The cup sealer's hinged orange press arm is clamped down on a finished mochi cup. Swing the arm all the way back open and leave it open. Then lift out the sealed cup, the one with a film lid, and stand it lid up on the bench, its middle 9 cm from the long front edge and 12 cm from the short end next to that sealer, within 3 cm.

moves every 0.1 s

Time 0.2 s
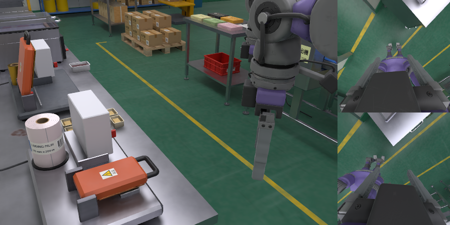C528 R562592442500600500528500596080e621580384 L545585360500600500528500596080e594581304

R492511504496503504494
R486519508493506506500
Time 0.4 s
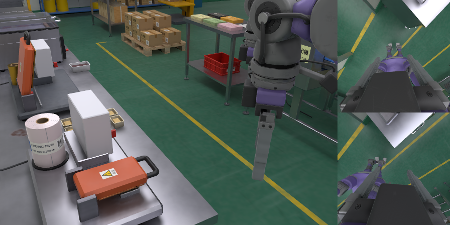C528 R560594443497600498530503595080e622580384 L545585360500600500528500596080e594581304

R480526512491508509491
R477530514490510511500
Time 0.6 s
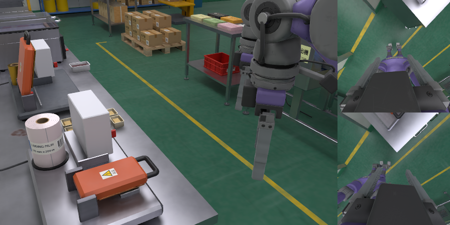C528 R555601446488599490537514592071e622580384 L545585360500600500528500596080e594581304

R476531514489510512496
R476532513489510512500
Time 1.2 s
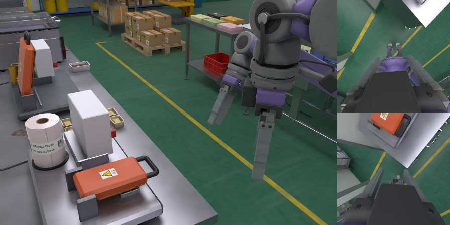C528 R539622455459587472548546574059e621581387 L545585360500600500528500596080e594581304

R476531515489510512496
R476530515489510512500
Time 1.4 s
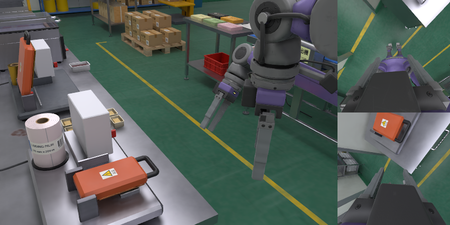C528 R534629459449580468548557567055e620581389 L545585360500600500528500596080e594581304

R476530516489510512496
R476530516489510511500
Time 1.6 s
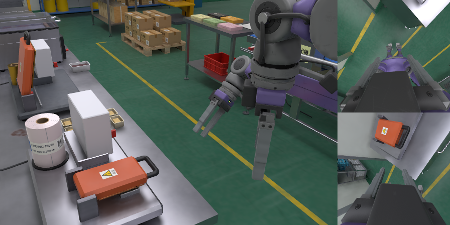C528 R528635462440573466548566558051e618582392 L545585360500600500528500596080e594581304

R476529516489510511497
R476529516489510512500
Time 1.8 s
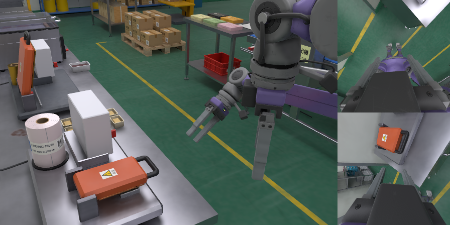C528 R523641466432564465546575548048e616584397 L545585360500600500528500596080e594581304

R476530516489510512496
R475532516489510511500
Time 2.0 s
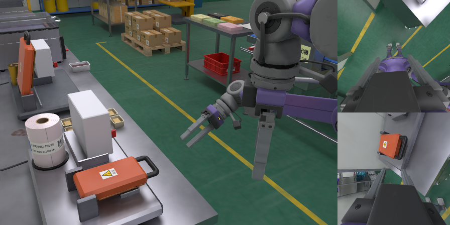C528 R518648469424555465542582538044e614586401 L545585360500600500528500596080e594581304

R474533517489511511497
R472535515489510511500
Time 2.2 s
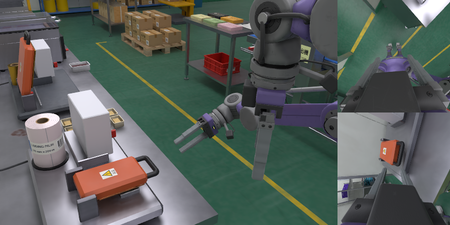C528 R512656473417545468537589528041e611589407 L545585360500600500528500596080e594581304

R470537512490509510500
R473533507493507507500
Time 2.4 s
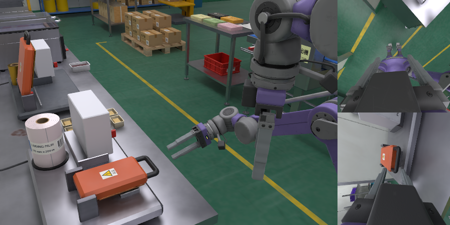C528 R507662475413538469533592521041e606594413 L545585360500600500528500596080e594581304

R479525502496504504500
R487515499
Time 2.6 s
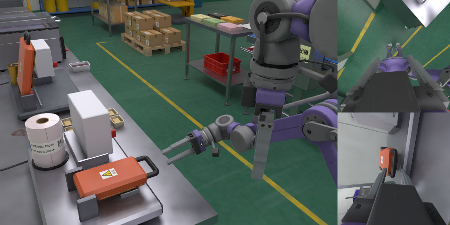C528 R501668475411534471530594516041e603597417 L545585360500600500528500596080e594581304

R494506499
R499502500500501500500
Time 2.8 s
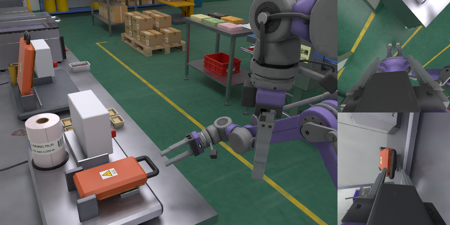C528 R501669475410534471530594516041e602598418 L545585360500600500528500596080e594581304

hold
R500500500500500500500
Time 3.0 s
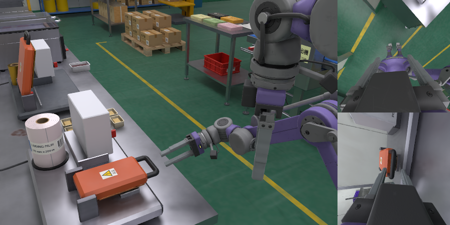C528 R501669475410534472530594516041e602598417 L545585360500600500528500596080e594581304

hold
R500500500500500500496
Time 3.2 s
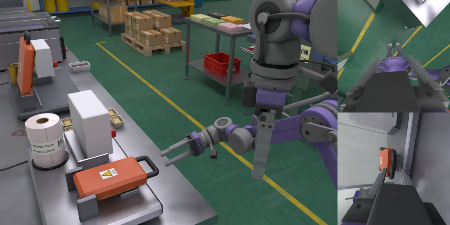C528 R501669475410534471530594516041e602598418 L545585360500600500528500596080e594581304

R495501497
R488504493500500500495
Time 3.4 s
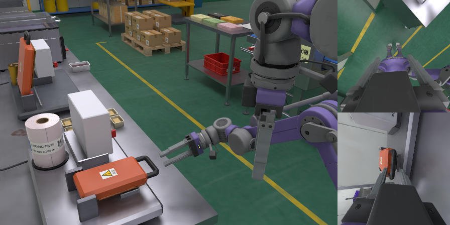C528 R499670474410534471530594516036e602598417 L545585360500600500528500596080e594581304

R481507490
R477508490
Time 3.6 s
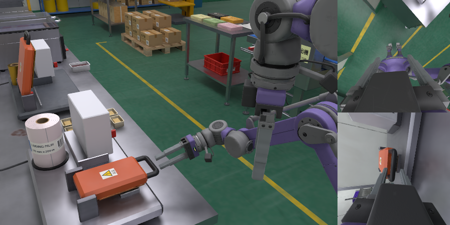C528 R496671473410534471530594516036e600599417 L545585360500600500528500596080e594581304

R478508492
R482507494
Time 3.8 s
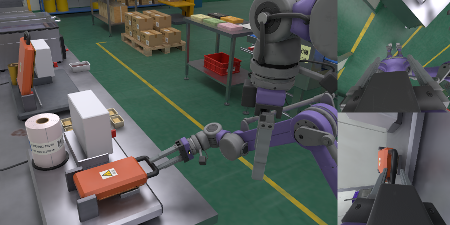C528 R490673470410534471530594516036e598600417 L545585360500600500528500596080e594581304

R489504496
hold
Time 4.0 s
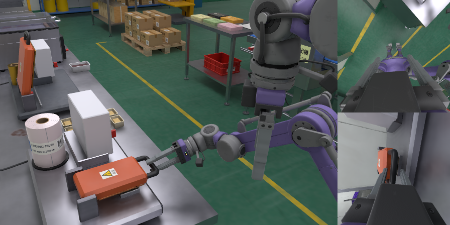C528 R488674470410534471530594516036e597601418 L545585360500600500528500596080e594581304

R499500500
R500500500500500500496
hold
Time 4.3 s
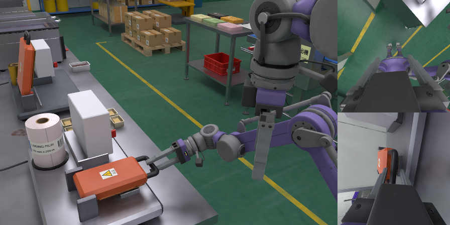C528 R488674470410534471530594516036e596601418 L545585360500600500528500596080e594581304

R500500500500500500496
R499500500500500500496
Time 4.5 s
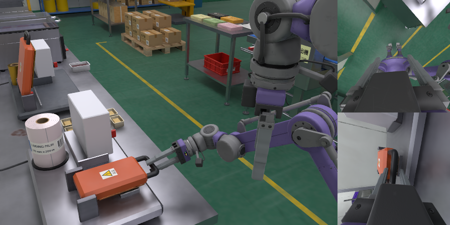C528 R488674470410534471530594516032e596601418 L545585360500600500528500596080e594581304

hold
hold
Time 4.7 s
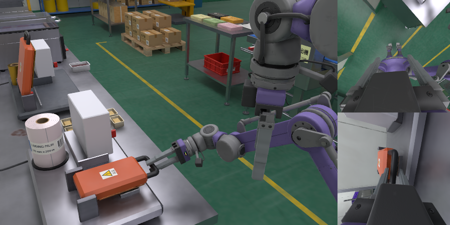C528 R488674470410534471530594516028e596601418 L545585360500600500528500596080e594581304

R500500500500500500496
hold
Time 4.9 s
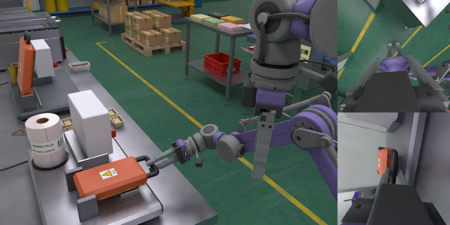C528 R488674470410534471530594516024e596601418 L545585360500600500528500596080e594581304

R500500500500500500496
hold
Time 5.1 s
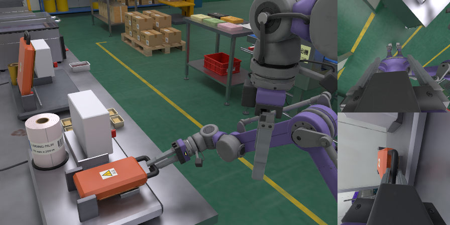C528 R488674470410534471530594516020e596601418 L545585360500600500528500596080e594581304

R500500500500500500496
hold
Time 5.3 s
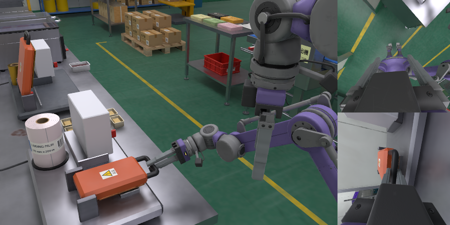C528 R488673470410534471530594516018e596601418 L545585360500600500528500596080e594581304

R501501500500500500496
hold
R501501500500500500496
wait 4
R501494500
